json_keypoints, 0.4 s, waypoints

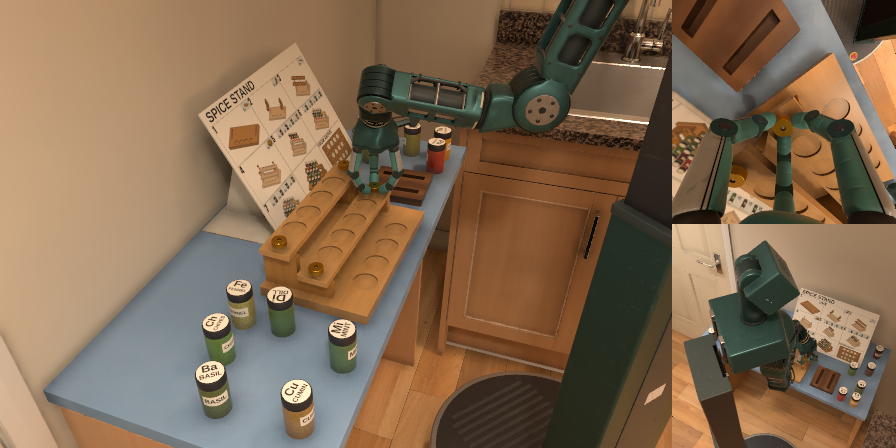R 347 267 79, 0 0 -100, -87 49 0, 21, tips 0 -20 152, 16 9 152, -16 9 152. Base. Camera -497 797 680, 73 -38 -57, -48 -88 -3
{"arm": {"points": [347.1, 267.0, 199.1, 365.5, 256.8, 79.2, 329.4, 277.0, 79.1], "thumb": [0.0, -20.1, 152.3], "index": [16.1, 9.3, 151.6], "middle": [-15.8, 9.1, 151.9]}, "base": [0.0, 0.0, 0.000]}

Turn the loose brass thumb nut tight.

{"arm": {"points": [348.2, 266.3, 199.0, 369.2, 257.1, 79.1, 328.1, 275.4, 78.9], "thumb": [0.0, -21.5, 152.2], "index": [17.0, 10.3, 151.6], "middle": [-17.7, 9.6, 151.0]}, "base": [0.6, 0.0, 0.001]}
